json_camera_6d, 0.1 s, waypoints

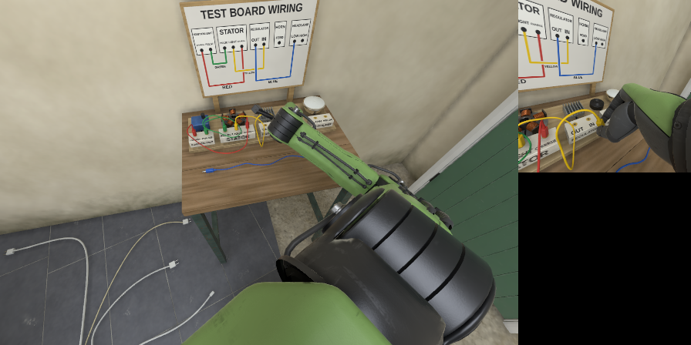R 69 -169 717, -23 16 96, 60 -75 27, 1, tips 15 35 124, 16 56 126, 6 45 63, -10 44 56. Base. Camera 613, 0 -58 -81
{"arm": {"position": [0.069, -0.169, 0.717], "rotation": [-0.763, -0.641, -0.077, 0.602, -0.750, 0.274], "gripper": 0.001, "thumb": [0.015, 0.035, 0.124], "index": [0.016, 0.056, 0.126], "middle": [0.006, 0.045, 0.063], "ring": [-0.010, 0.044, 0.056]}, "base": [0.000, 0.000, 0.000]}

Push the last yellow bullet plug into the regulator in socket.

{"arm": {"position": [0.076, -0.210, 0.774], "rotation": [-0.552, -0.799, -0.240, 0.735, -0.602, 0.312], "gripper": 0.000, "thumb": [0.017, 0.051, 0.118], "index": [0.019, 0.038, 0.119], "middle": [0.006, 0.045, 0.063], "ring": [-0.010, 0.044, 0.056]}, "base": [0.000, 0.000, 0.000]}
